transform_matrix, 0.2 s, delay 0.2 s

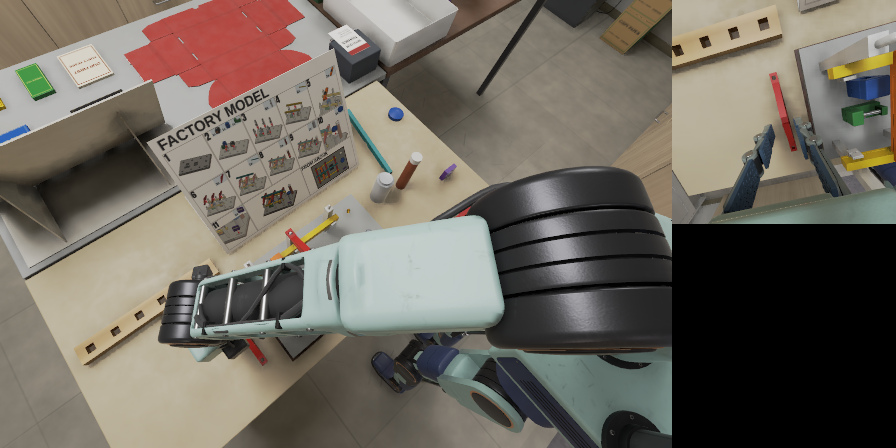R 398 473 71, 0 0 -100, 2 -100 0, 36. Base. Camera 283 408 741, 24 -32 -92, -63 -77 10
matrix: 1.000 0.023 0.001 0.398 0.023 -1.000 0.004 0.473 0.001 -0.004 -1.000 0.071; gripper: 0.036
base: 0.000 0.000 0.000

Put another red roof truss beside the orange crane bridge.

matrix: 1.000 0.014 0.001 0.397 0.014 -1.000 0.004 0.470 0.001 -0.004 -1.000 0.042
